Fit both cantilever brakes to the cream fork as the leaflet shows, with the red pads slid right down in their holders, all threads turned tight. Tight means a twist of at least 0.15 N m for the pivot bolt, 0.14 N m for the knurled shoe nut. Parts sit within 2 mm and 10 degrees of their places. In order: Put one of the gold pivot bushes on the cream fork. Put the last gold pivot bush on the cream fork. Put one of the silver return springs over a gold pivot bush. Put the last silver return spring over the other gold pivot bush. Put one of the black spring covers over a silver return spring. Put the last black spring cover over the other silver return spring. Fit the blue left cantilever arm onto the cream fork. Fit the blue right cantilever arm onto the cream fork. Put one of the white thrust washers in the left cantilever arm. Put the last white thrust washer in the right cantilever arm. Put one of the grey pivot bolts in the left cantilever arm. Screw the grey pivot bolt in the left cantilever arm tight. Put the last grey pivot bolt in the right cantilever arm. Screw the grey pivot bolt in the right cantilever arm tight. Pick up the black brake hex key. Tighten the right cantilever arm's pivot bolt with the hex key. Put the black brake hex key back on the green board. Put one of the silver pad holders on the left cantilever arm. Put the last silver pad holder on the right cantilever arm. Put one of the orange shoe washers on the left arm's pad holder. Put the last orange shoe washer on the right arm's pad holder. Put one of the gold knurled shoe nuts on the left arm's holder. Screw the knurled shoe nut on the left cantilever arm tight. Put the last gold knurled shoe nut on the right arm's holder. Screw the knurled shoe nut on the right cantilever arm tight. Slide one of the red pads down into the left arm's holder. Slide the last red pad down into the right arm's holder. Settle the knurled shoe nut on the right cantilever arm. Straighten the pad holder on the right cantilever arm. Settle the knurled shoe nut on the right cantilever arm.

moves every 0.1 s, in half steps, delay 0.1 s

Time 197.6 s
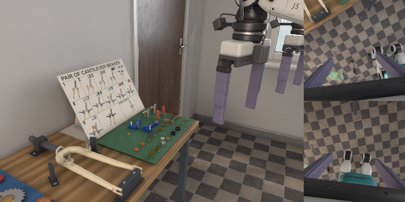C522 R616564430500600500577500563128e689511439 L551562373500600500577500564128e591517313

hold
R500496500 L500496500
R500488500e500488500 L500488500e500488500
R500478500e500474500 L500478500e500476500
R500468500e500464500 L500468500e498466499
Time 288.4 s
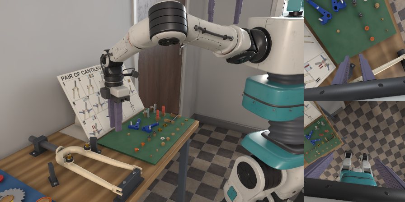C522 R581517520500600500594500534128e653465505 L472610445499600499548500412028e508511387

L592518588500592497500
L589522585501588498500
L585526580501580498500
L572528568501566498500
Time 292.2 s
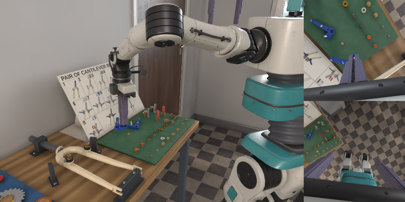C522 R581517520500600500594500534128e654465505 L469608445500600500566500424004e508511387

L425484437500402500500
L426486435499402502500
L425488437499404502500
L425490437499406502500
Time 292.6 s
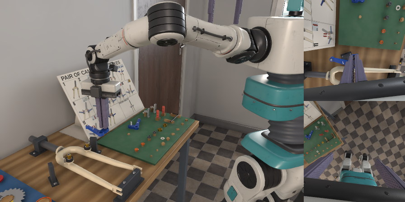C522 R581517520500600500594500534128e654464505 L455604433500600501598500481004e508511387

L425492437499410502500
L425496437499416502500
L427498437499420502500
L434502444499428502500
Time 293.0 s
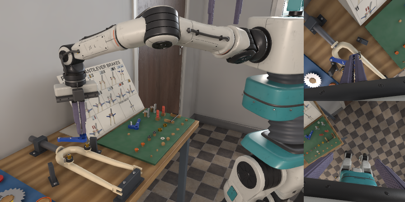C522 R581517520500600500594500534128e654464505 L436603417500600501583499556004e503515393

L446508455499440502500
L462514467497454500500
L477514481497470500500
L490508493499486502500
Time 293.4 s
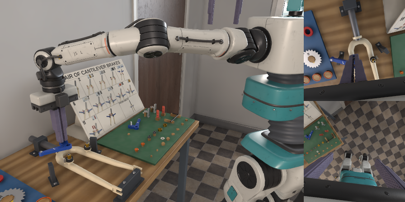C522 R581517520500600500594500534128e654464505 L426605409500600500555499583004e499521398

hold
hold
hold
L501500498
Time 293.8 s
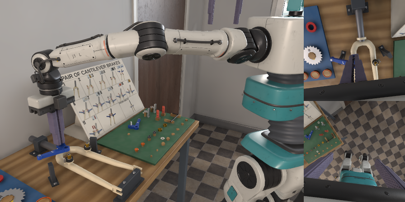C522 R581517520500600500594500534128e654464505 L425606408500600500550500587004e498522399

L504500495
L505502494502500501500
L506502495503500502500
L508502493
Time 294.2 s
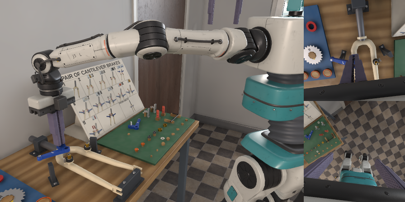C522 R581517520500600500594500534128e654464505 L426606407499600500550500587004e499521398

L508502493500500503500
L508504493500500503500
L506502492
L505502494502500501500
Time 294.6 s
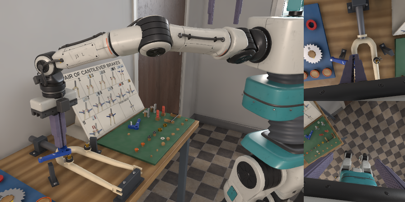C522 R581517520500600500594500534128e654464505 L427607406497600501550500587004e501518395

L502502497
L501504498
L500504500
L500504500
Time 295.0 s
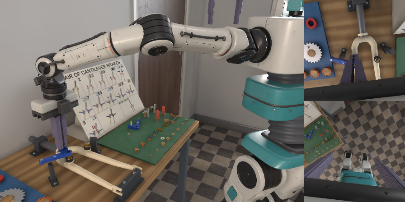C522 R581517520500600500594500534128e654464505 L428607405497600502550500587004e501518394

L500504500
L500506500
L500508500
L500510500
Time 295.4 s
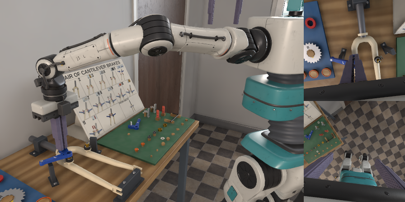C522 R581517520500600500594500534128e654464505 L428608405497600502550500587004e501518394

L500510500
L500508500
hold
hold
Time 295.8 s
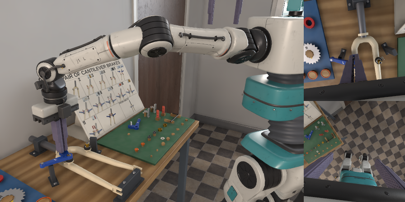C522 R581517520500600500594500534128e654464505 L428610405497600502550500587004e501519395

L502502501500500500518
hold
L500502500
hold
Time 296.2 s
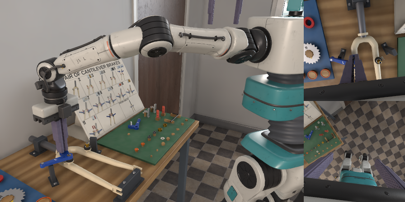C522 R581517520500600500594500534128e654464505 L428610405497600502550500587004e501519395

hold
hold
hold
hold
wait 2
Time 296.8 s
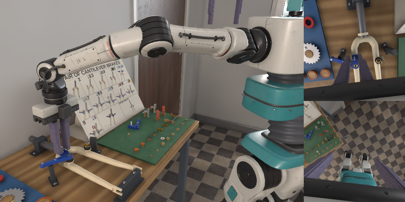C522 R581517520500600500594500534128e654464505 L428611405497600502550500587022e501519395

hold
L500486500
L500470503
L511468518
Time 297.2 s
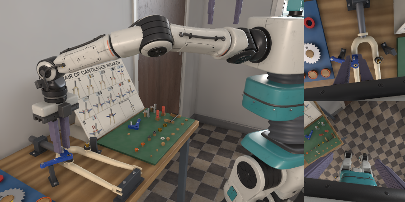C522 R581517520500600500594500534128e654464505 L428609405497600502550500587022e501519394

L526474542
L545486568
L558496590
L567502601500500497500
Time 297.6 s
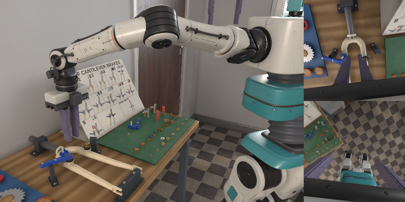C522 R581517520500600500594500534128e654464505 L435604416496600502550500587022e504513391

L568508603
L568514603500500497500
L568516603
L567518604
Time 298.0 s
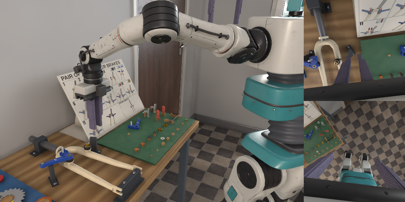C522 R581517520500600500594500534128e654464505 L450606439497600501550501587022e505510392

L566520603500500497500
L567524601
L565526600
L563530594501500498500
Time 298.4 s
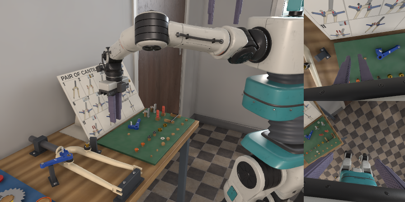C522 R581517520500600500594500534128e654464505 L465611462498600500550501587022e500516398

L557534587
L541532565501500498500
L526528539
L513518517
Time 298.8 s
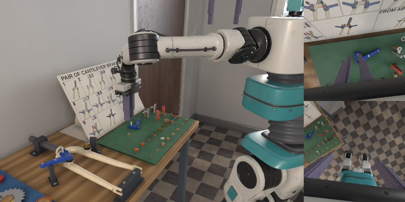C522 R581517520500600500594500534128e654464505 L477619479499600500550500587022e494530409

L504508505
hold
hold
L500516500
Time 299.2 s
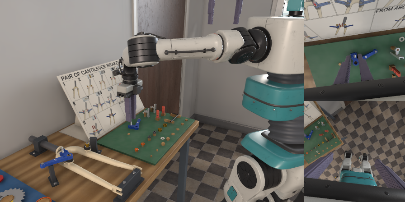C522 R581517520500600500594500534128e654464505 L477620480499600500550500587022e494530410

L502530501498500499500
L502528501
L500516500
L500506500
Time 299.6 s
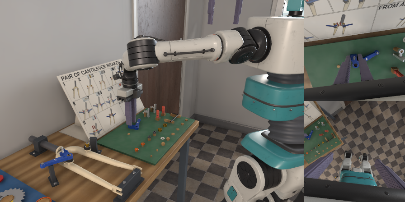C522 R581517520500600500594500534128e654464505 L478625480500600499550500587022e494532411

hold
hold
L500500500500500500478
hold
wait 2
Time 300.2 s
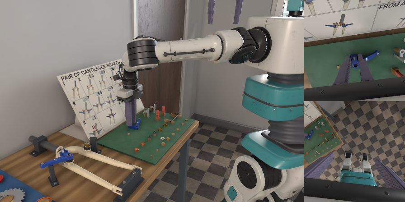C522 R581517520500600500594500534128e654464505 L478625480500600500550500587010e494533411

hold
hold
L500498500
L500490500
L498480499
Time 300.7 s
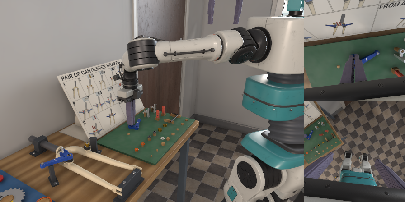C522 R581517520500600500594500534128e654464505 L478625480500600499550501587004e494533411

L489470487
L479464472
L461460449
L445458427
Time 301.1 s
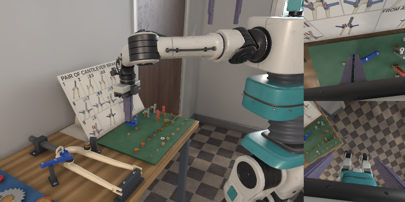C522 R581517520500600500594500534128e654464505 L474618476500600500550500587004e495528408

L436462415
L431466412e522456464
L429470411e520468470
L430472409e517478473
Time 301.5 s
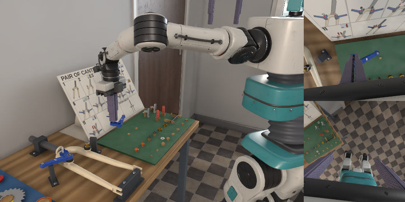C522 R581517520500600500594500534128e654465505 L457609454500600500550500587004e500515398

L429474408
L430480409
L433486413
L438492422
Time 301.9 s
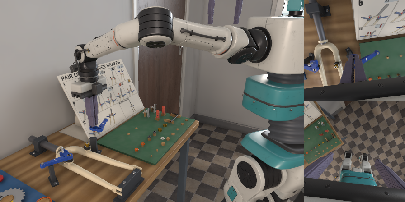C522 R581517520500600500594500534128e654464505 L444605437500600500550500587004e502513395

L457504444
L473510465
L486508485
hold
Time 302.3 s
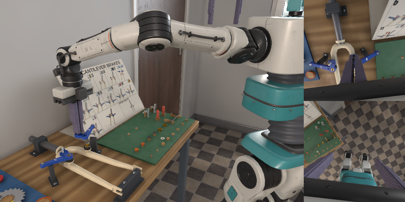C522 R581517520500600500594500534128e654464505 L435605426500600500550500587004e501515396

hold
hold
L501500498
L504500495
L505502494
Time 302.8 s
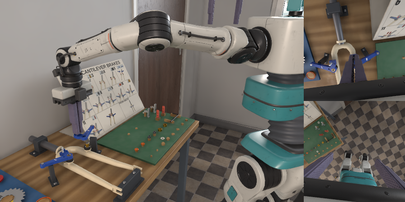C522 R581517520500600500594500534128e654464505 L435606425500600499550501587004e501516396

L508502493
L508502493
L506502492
L507502490
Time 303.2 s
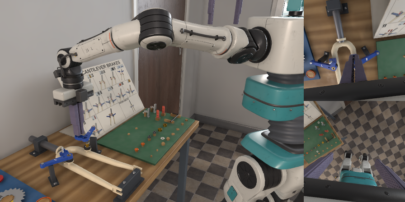C522 R581517520500600500594500534128e654464505 L437606424500600500550501587004e502514395

L507502490501498498500
L506502492
L504504495500500500500
L501504498
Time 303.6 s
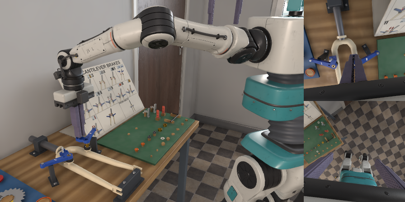C522 R581517520500600500594500534128e654464505 L438607422500600500549500587004e503513394

L500504500
L500504500
L500504500
L500506500
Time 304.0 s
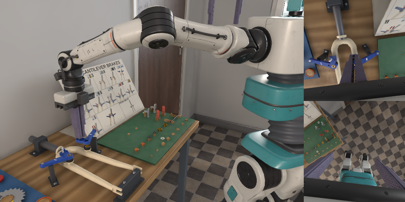C522 R581517520500600500594500534128e654464505 L438608422500600500549500587004e502514394

L502508501
L502512501
L502516501
L500498500
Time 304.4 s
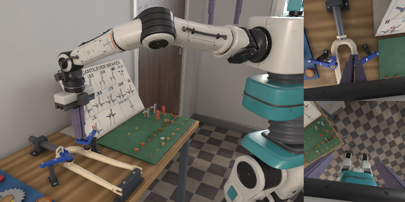C522 R582517520500600500594500534128e654464505 L438608422500600500549500587004e502514394

hold
hold
hold
hold
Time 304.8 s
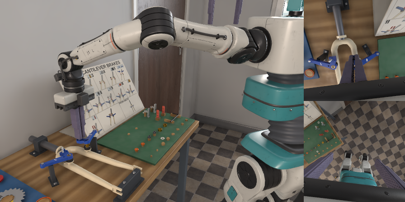C522 R581517520500600500594500534128e654464505 L438608422500600500549500587004e502514394

hold
L503490500
L502480501
L495484506
L489494512
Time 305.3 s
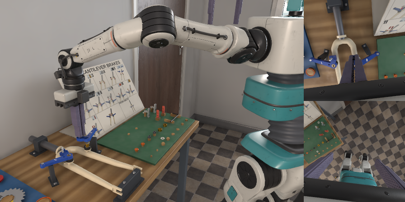C522 R581517520500600500594500534128e654464505 L438606422500600500549500587004e503513393

L488498513
L488498513
hold
hold
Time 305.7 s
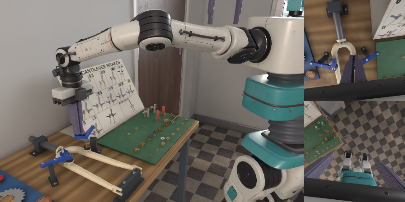C522 R581517520500600500594500534128e654464505 L435605425500600500549500587004e501515396

L500500500
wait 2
L501500498502500504500
L502502497504500505500
L505502494504500505500
